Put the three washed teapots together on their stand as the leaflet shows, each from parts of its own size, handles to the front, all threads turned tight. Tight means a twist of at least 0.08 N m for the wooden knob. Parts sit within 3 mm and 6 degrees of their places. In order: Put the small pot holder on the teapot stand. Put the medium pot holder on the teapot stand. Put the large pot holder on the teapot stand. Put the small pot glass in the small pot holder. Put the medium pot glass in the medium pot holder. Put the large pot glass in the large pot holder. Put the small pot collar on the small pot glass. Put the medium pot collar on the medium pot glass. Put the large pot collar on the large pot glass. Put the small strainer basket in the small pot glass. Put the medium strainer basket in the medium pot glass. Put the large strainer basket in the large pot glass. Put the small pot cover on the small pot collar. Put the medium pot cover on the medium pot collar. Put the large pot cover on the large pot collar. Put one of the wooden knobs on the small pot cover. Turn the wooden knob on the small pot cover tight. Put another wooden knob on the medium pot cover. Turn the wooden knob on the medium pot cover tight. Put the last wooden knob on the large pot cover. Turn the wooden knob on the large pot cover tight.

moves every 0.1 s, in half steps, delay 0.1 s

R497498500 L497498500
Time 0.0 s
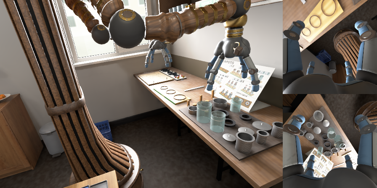C523 R586563404500600500456500590195t500390679i609500679m500609679r391500679e487500372 L527565542500600500544500410195t500610679i610500679m500390679r390500679e439502486

R497502500 L496502502
R496512502e506514502 L496514502e504514501
R496528502e504532501 L497530500e504532501
R497540500e504540501 L497542500e504542501
R497548500e505542504 L499550502e503542503
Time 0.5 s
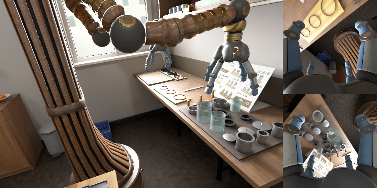C523 R586569404500600500456500590195t500390679i609500679m500609679r391500679e487504373 L527571542500600500544500410195t500610679i610500679m500390679r390500679e439505486

R497548500e505542504 L497548500e503542503
R496542502e505540504 L496542502e503542503
R496534502e504538501 L496538502e504538501
R496534502e504538501 L496538502e504538501
R497538500e506538502 L497538500e504538501
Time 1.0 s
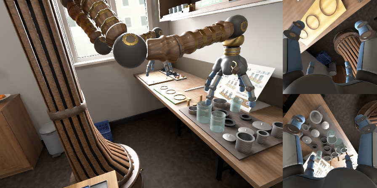C523 R586581404500600500456500590195t500390679i609500679m500609679r391500679e487516373 L527584542500600500544500410195t500610679i610500679m500390679r390500679e438517487

R499538502e506538502 L497538500e504538501
R499532502e507536501 L497534500e506536499
R497522500e507532498 L497522500e507532498
L497508500
hold
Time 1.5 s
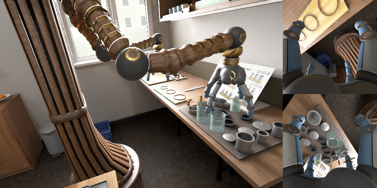C523 R586590404500600500456500590195t500390679i609500679m500609679r391500679e487526372 L527592542500600500544500410195t500610679i610500679m500390679r390500679e439528486

hold
hold
hold
hold
L499498502
Re506504499 Le506504499
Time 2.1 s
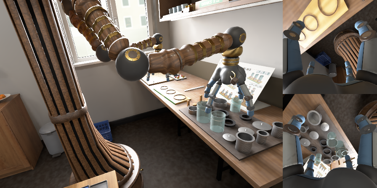C523 R586590404500600500456500590195t500390679i609500679m500609679r391500679e487527372 L527592542500600500544500410195t500610679i610500679m500390679r390500679e439529486

hold
Re507512498 Le507512498
Re508516496 Le508516496
R497496503e509520495 Le509518495
Re511518496 Le512518495
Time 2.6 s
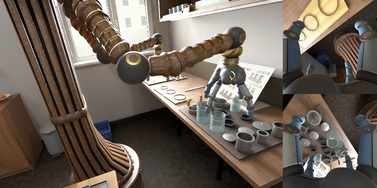C523 R586590404500600500456500590195t500390679i609500679m500609679r391500679e487530371 L527592542500600500544500410195t500610679i610500679m500390679r390500679e439532486

Re511522496 L497496500e511520496
Re511522493 Le512522495
Re512524492 Le512524495
Re512524495 Le514526496
Re512524495 Le514524496
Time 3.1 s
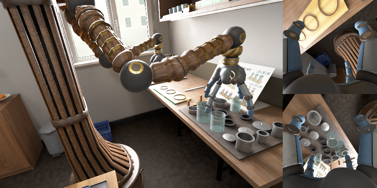C523 R586590404500600500456500590195t500390679i609500679m500609679r391500679e489536369 L527592542500600500544500410195t500610679i610500679m500390679r390500679e442538484

Re512524495 Le514524496
Re512524495 Le514524496
R497498500e512522495 Le514522496
Re512522495 L497500500e514522496
Re514522496 Le515522497
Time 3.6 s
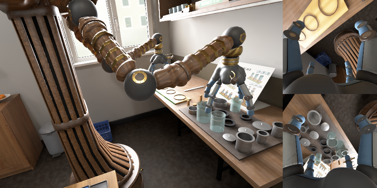C523 R586590405500600500456500590195t500390679i609500679m500609679r391500679e492543367 L527592542500600500544500410195t500610679i610500679m500390679r390500679e444545482

Re514522496 Le515522497
Re514520496 Le515520497
Re511518496 Le513516497
R497498500e510514498 Le511512499
Re508510499 L497502503e508510499
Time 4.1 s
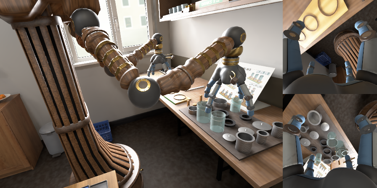C523 R586590404500600500457500590195t500390679i609500679m500609679r391500679e494550366 L527592542500600500544500410195t500610679i610500679m500390679r390500679e447552481

Le507508501
hold
hold
hold
hold
B501498501
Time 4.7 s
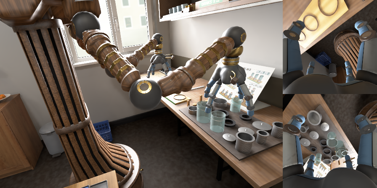C523 R586590404500600500456500590195t500390679i609500679m500609679r391500679e495551365 L527592542500600500544500410195t500610679i610500679m500390679r390500679e449553481

B506491504
B513480510
B520470515
L505502497 B525463518
B527460519
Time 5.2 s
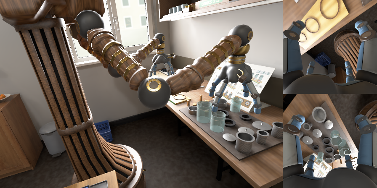C523 R596590405500600500454500589195t500390679i609500679m500609679r391500679e507551364 L532592542500600500546500411195t500610679i610500679m500390679r390500679e457553478

B526461520
B523466518
R491492505 B517474514
R492494504 B510484508
hold
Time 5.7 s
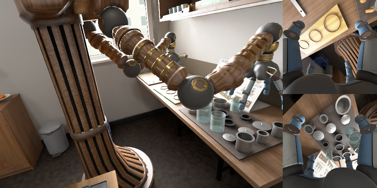C523 R623591408499600500448500585195t500390679i609500679m500609679r391500679e535551360 L550593539499600500552500415195t500610679i610500679m500390679r390500679e478553471

hold
hold
hold
hold
hold
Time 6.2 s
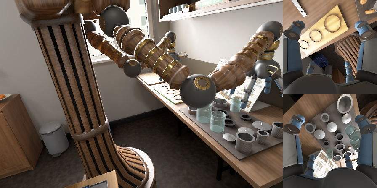C523 R623590408500600500448500585195t500390679i609500679m500609679r391500679e537551360 L550592539500600500552500415195t500610679i610500679m500390679r390500679e479553470

hold
hold
hold
hold
R482500519500508500500t500504500i496500500m500496500r504500500e500496497 L487498531500496500500e517476498
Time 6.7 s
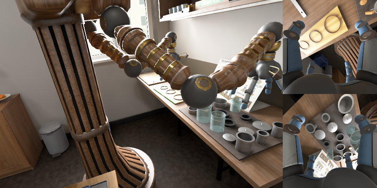C523 R624590408500600500448500585195t500390679i609500679m500609679r391500679e537551360 L551592539500600500552500415195t500610679i610500679m500390679r390500679e479553470

R467500537500518500500t500509500i491500500m500491500r509500500e498492490 L476498563500490500500e535452495
R461500543500526500500t500511500i489500500m500489500r511500500e499486486 L468498585500486500500e550434502
R463500542500532500500t500509500i489500500m500489500r511500500e501478483 L462496599500484500500e559422510
R467498537500536500500t500507500i489500500m500489500r511500500e505472481 L460496605501480498500e558436527
R466500534502536501500t500506500i489500500m500489500r511500500e507468482 L459498603503478500500e547470547
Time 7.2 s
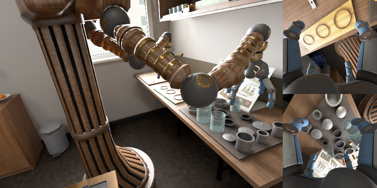C523 R617591417500600500465501594175t500403679i597500679m500597679r403500679e536549357 L545592557500600499561499420195t500610679i610500679m500390679r390500679e490540471

R469500534502536501500t500505500i489500500m500489500r511500500e508464481 L453498601502478501500e539488556
R472498531502536501500t500506500i489500500m500489500r511500500e511460483 L447498599502478501500e543470554
R470498530502534501500t500507500i489500500m500489500r511500500e511458483 L445498598503476500500e542468556
R471498528502534501500t500509500i489500500m500489500r511500500e513456485 L445498595503474500500e536486563
R474500528502536501500t500509500i489500500m500489500r511500500e516454487 L439498592502474501500
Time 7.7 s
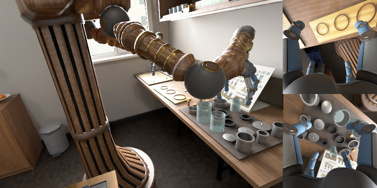C523 R609591426500600499499501600147t500413679i579500679m500579679r421500679e538538351 L532592585500600499576500436195t500610679i610500679m500390679r390500679e502531486

R474500528500536500500t500509500i489500500m500489500r511500500e514472496 L435498591500474500500
R474498528500536500500t500509500i488500500m500488500r512500500e506500505 L430498588501472498500
R474498528502536501500t500509500i488500500m500488500r512500500e503518513 L428500583503472500500
R476500526502534501500t500510500i488500500m500488500r512500500e505510509 L428500581502474501500
R476500526500534500500t500511500i488500500m500488500r512500500e513486503 L424500580500474500500
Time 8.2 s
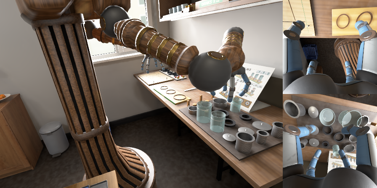C523 R602592434500600499535501594114t500428679i562500679m500562679r438500679e540534351 L514592609500600500591500458195t500610679i610500679m500390679r390500679e510531506

R476498526500536500500t500512500i494500500m500494500r506500500e512488505 L419498576500472500500
R476500526500536500500t500512500i495500500m500495500r505500500e507512514 L414498572502472501500
R474500525502534501500t500504499i498500499m500498499r502500499e508508512 L413500568502474501500
R476500526502534501500t500508498i486500496m500486496r514500496e515484504 L412500565503474500500
R477500525500536500500t500503500i499500500m500499500r501500500e515488507 L409498563503474500500
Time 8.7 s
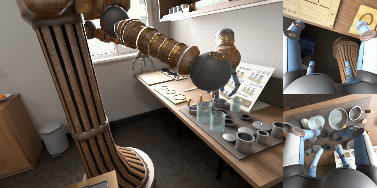C523 R596593441500600500565500576086t500445679i551500679m500551679r449500679e542534352 L492592630500600499599500483195t500610679i610500679m500390679r390500679e512531530

R474500525500536500500t500504501e509510515 L404498556500474500500
R474498528500534500500t500502500i499500500m500499500r501500500e506522518 L403500552500476500500
R474500528500534500500t500502500i502500500m500502500r498500500e514502514 L401500551502476501500
R474502528500536500500e521482509 L399500546502478501500
R476498526500536500500e515494513 L397498542502480501500
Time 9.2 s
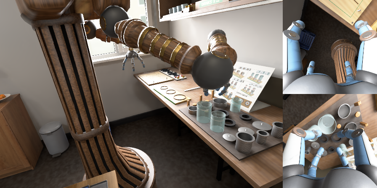C523 R590593448500600500587500550077t500450679i546500678m500546678r454500678e545534355 L466592646500600500600500508195t500610679i610500679m500390679r390500679e510531553

R474500528502536501500e509516520 L395498535502480501500
R473500530502534501500e509520523 L399500531500482500500
R473500530500534500500e519494518 L416500526500486500500
R472500531500536500500e523484516 L437500520502490501500
R472500531500536500500e516504521 L460500511
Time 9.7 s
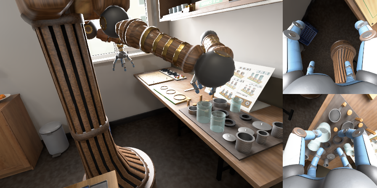C523 R583594456500600500599500516079t500450679i549500678m500549678r451500678e548534359 L439592656501600500597500525195t500610679i610500679m500390679r390500679e502531575

R470502533500534500500e514518527 L478500505500498500500
R469502534500534500500e524496525 L490498502500498500500
R465502536500536500500e526488524
R464500538500532500500e520506529 L497500500
R468500536502528501500e513520531
